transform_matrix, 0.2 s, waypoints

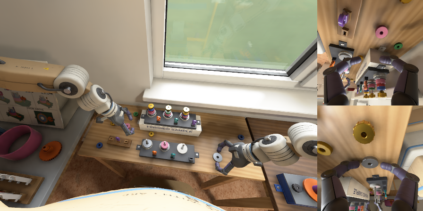R 290 -223 2, 11 39 -91, -96 27 0, 46, tips 0 -32 130, 0 31 130. L 371 164 64, 15 -36 -92, 92 38 0, 40, tips 0 29 130, 0 -28 131. Base. Camera 99 9 584, 61 8 -79, 12 -99 0
right matrix: -0.246 -0.963 0.110 0.290 -0.880 0.270 0.392 -0.223 -0.407 -0.001 -0.913 0.002; gripper: 0.046; thumb: 0.000 -0.032 0.130; index: 0.000 0.031 0.130
left matrix: -0.352 0.924 0.148 0.371 0.850 0.382 -0.362 0.164 -0.391 -0.002 -0.920 0.064; gripper: 0.040; thumb: 0.000 0.029 0.130; index: 0.000 -0.028 0.131
base: 0.000 0.000 0.000

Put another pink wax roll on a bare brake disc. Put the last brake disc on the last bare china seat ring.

right matrix: -0.247 -0.963 0.110 0.290 -0.879 0.270 0.392 -0.223 -0.407 0.000 -0.913 0.002
left matrix: -0.371 0.914 0.165 0.384 0.837 0.406 -0.366 0.196 -0.401 0.002 -0.916 0.047
